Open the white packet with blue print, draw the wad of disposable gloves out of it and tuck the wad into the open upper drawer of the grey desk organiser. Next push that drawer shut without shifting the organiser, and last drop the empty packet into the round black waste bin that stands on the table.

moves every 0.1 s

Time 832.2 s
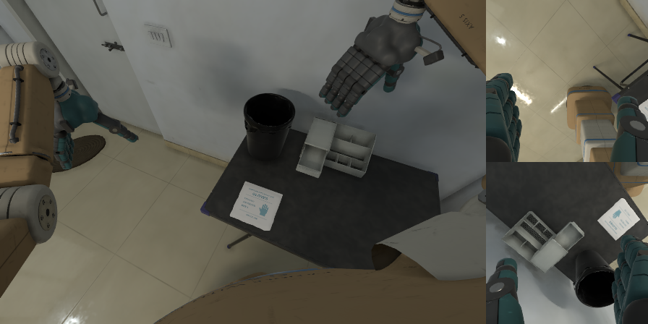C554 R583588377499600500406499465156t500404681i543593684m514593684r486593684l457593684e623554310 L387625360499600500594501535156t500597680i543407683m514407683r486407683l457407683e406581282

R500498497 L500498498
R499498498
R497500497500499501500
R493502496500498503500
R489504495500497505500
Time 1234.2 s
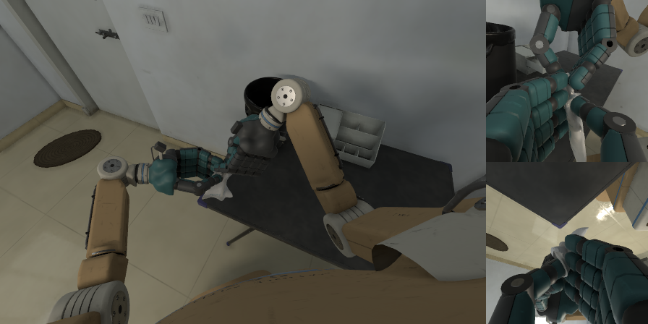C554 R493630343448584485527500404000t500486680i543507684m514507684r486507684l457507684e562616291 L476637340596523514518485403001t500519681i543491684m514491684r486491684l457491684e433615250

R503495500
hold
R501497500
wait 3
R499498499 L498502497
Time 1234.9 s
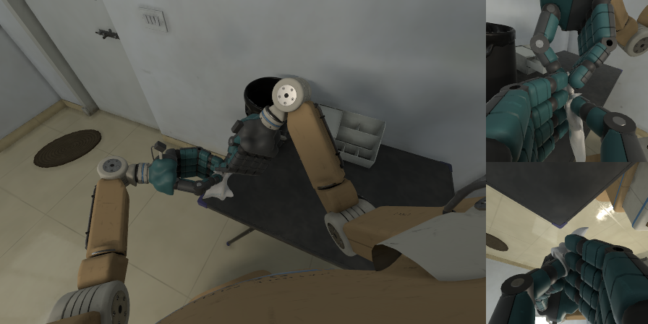C554 R493629343447584485527500404000t500486680i543507684m514507684r486507684l457507684e563616291 L476636340596523514518485403001t500519681i543492684m514492684r486492684l457492684e433615250

R497500498 L499503498
R497500498 L499503498l500504499
R497500498 L499502498i500504499
L499501498
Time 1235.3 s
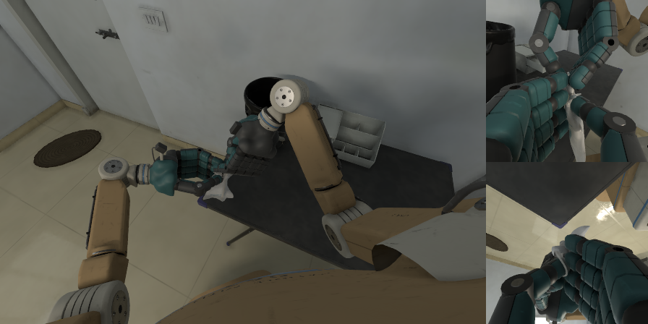C554 R492630343448584485527500404000t500486680i543507684m514507684r486507684l457507684e561616290 L477638340596523514518485403001t500519681i543492684m514492684r486492684l457492684e433615250

hold
R500498499
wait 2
L500499499
L500501499
L501503499
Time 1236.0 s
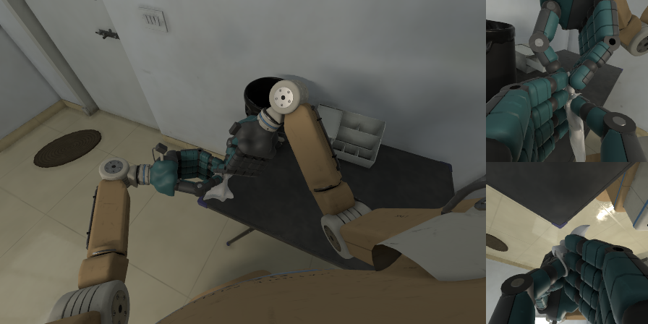C554 R492630343448584485527500404000t500486680i543507684m514507684r486507684l457507684e561617290 L477638340596523514518485403001t500519681i543492684m514492684r486492684l457492684e433615251

L501504499
R499497499 L501505499
hold
hold
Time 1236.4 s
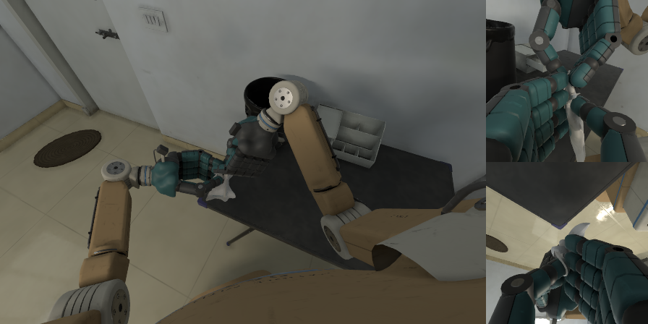C554 R492631343448584485527499404000t500486680i543507684m514507684r486507684l457507684e560617290 L477640340596522514518485403001t500519681i543492684m514492684r486492684l457492684e433615251

hold
L500499498
L499496497
L498495497
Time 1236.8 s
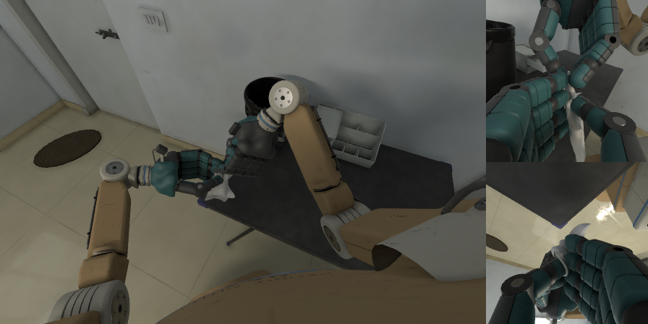C554 R492631343448584485527500404000t500486680i543507684m514507684r486507684l457507684e560617290 L476639340596523514518485403001t500519681i543492684m514492684r486492684l457492684e433615251

L498494497
hold
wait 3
Lt500493498i500503499m500503499r500503499l500503499
Lt500497498i500498499m500498499r500498499l500497499
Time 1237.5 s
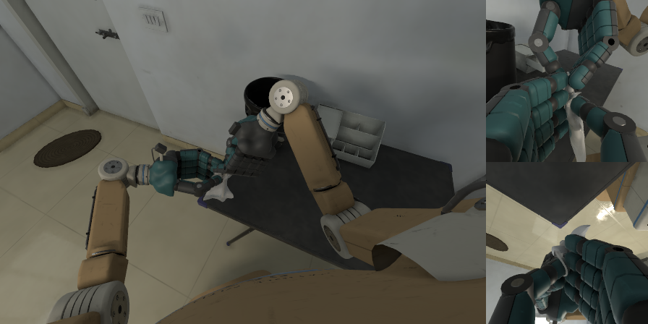C554 R492630343448584485527500404000t500486680i543507684m514507684r486507684l457507684e560617290 L476638340596523514518485403001t500519681i543492684m514492684r486492684l457492684e433615250

Lt500504498i500490499m500490499r500490499l500490499
Lt500507499i500486499m500486499r500486499l500486499
L499498499t500509500i500488500m500487500r500487500l500488500
Lt500506500m500492500r500493500
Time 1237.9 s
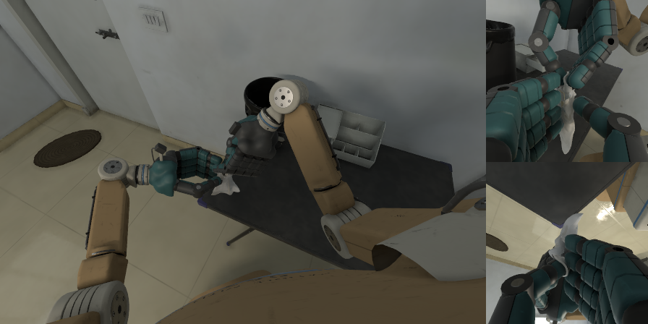C554 R492630343448584485527500404000t500486680i543507684m514507684r486507684l457507684e560616290 L476638340596523514518485403018t500523680i543480683m514480683r486480683l457480683e433615250

Lm500497500
hold
hold
hold
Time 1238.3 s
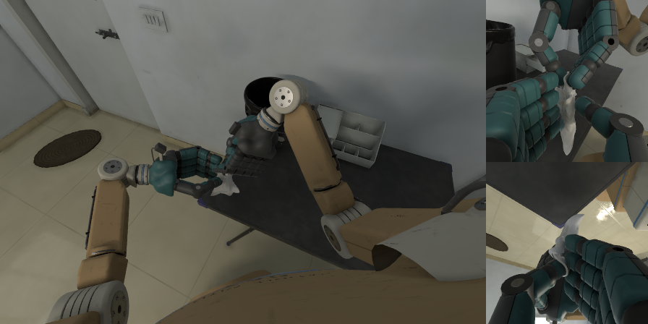C554 R492630343448584485527500404000t500486680i543507684m514507684r486507684l457507684e560616290 L476638340596523514518485403024t500526680i543477684m514477684r486477684l457477684e433615250

hold
hold
hold
hold
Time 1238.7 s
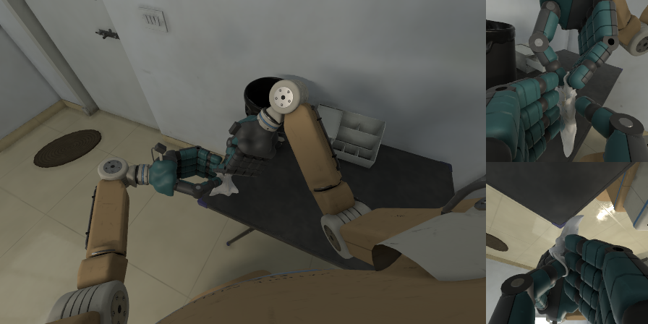C554 R492630343448584485527500404000t500486680i543507684m514507684r486507684l457507684e560616290 L476638340596523514518485403024t500526680i543477684m514477684r486477684l457477684e433615250

L498498498t500504500i500496500m500496500r500496500l500496500
L495498497t500508500i500492500m500492500r500492500l500492500
L492498497
L491499497
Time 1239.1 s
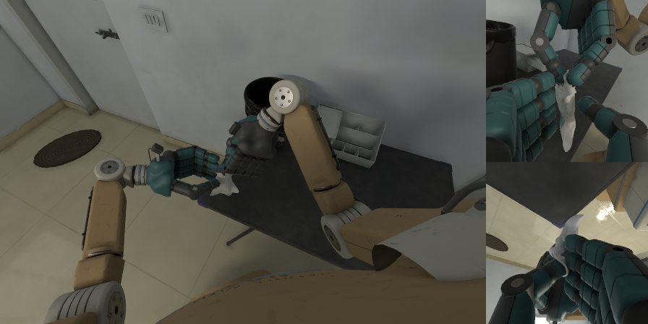C554 R492630343448584485527500404000t500486680i543507684m514507684r486507684l457507684e560617290 L474638339596524514518485403035t500531680i543471684m514471684r486471684l457471684e431615250

L490499498501500498500
L490499498501500497500t500503500i500498500m500498500r500498500l500498500
L490498498502500495500t500502500
L490499498502501493500
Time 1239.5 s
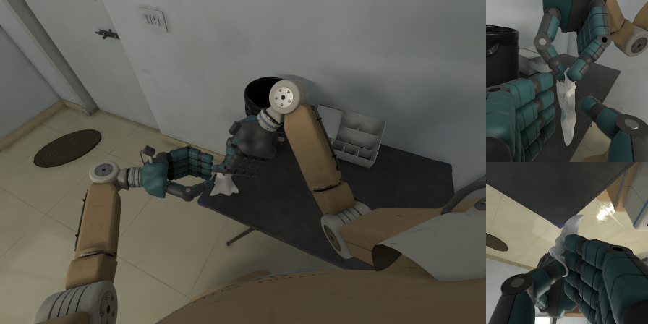C554 R492630343448584485527500404000t500486680i543507684m514507684r486507684l457507684e561616290 L470638339597517514517486402041t500535680i543468684m514468684r486468684l457468684e428615250

L489499499503500492500
L489499499503500491500
L490499499503500491500
L491499499504500491500
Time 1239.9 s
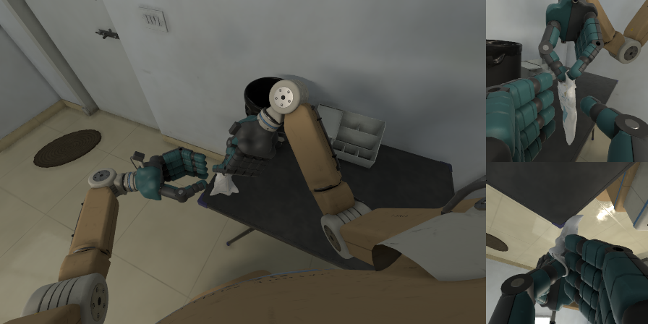C554 R492630343448584485527500404000t500486680i543507684m514507684r486507684l457507684e561617290 L465638339599504514515489402042t500535680i543468684m514468684r486468684l457468684e424612253

L492499499503500492500
hold
L499498498500500499500
hold
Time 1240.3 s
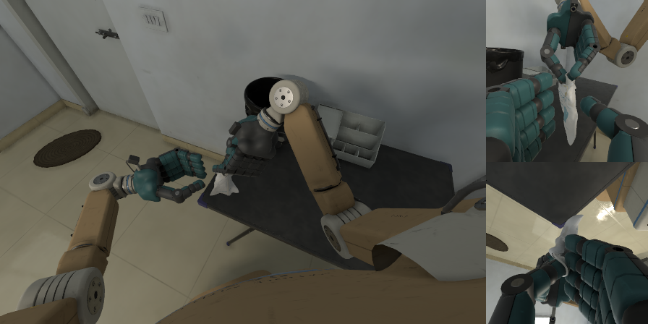C554 R492630343448584485527500404000t500486680i543507684m514507684r486507684l457507684e561617290 L463638339599497514514489402042t500535680i543468684m514468684r486468684l457468684e422611255

hold
hold
hold
L505503498501500501500
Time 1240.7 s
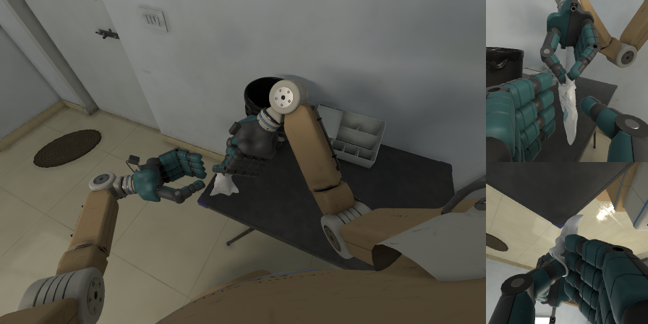C554 R492630343448584485527500404000t500486680i543507684m514507684r486507684l457507684e561617290 L464638339599498514514490402042t500535680i543468684m514468684r486468684l457468684e422611255

L509508497501500502500
L510509496501500502500
L509508496501500502500
L509507496501500502500
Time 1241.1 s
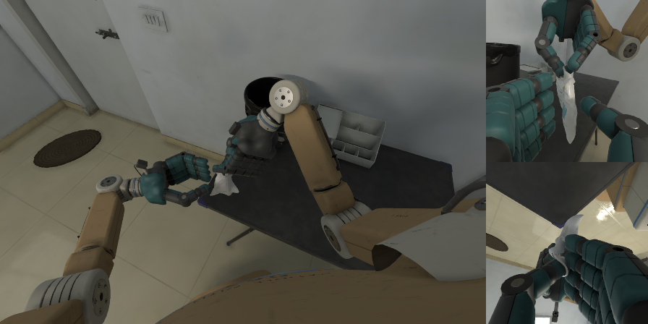C554 R492630343448584485527500404000t500486680i543507684m514507684r486507684l457507684e561617290 L468643338599500514514492401042t500535680i543468684m514468684r486468684l457468684e424612255

L509506497501500502500t500499500i500501500m500501500r500501500l500501500
L509504498
L509503499501500501500
L509502499
